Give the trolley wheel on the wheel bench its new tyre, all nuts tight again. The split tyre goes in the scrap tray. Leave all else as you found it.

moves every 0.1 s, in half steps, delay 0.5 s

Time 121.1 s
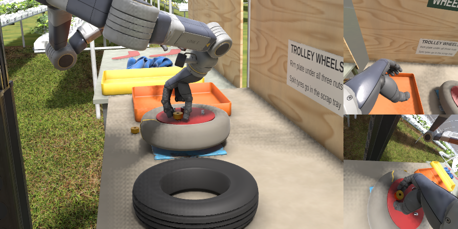C517 R501581537500600499432500574036t515521624i523572625m506572625r490540566l478539559e479512464 L501548640530573439408506462064t515492624i521414625m504414625r488413622l472411609e396553643

R507500500501578498500m498503501e443556490
R507502500499578502500m498505502e438584507
R504502498497580501500t500506500i500494500m500498501
R497502498496586500500t500511500i500490500
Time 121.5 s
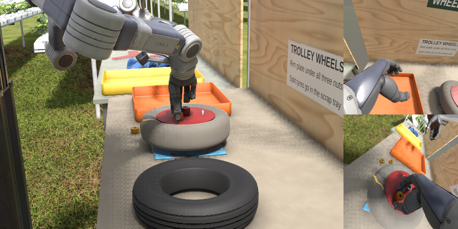C517 R500581537499600500505501600035t515521624i523572625m508571625r490540566l478539559e464513449 L501548640530573439408506462064t515492624i521414625m504414625r488413622l472411609e396553643

R492502498498592499500t500505500i500495500m501494500
R494502499498584499500t500502500i500495500m500495500
R496504500497568501500t501502500i500498500m500497500
R498504499497526501500t502514496i499492498m499494497r500500499l501501499
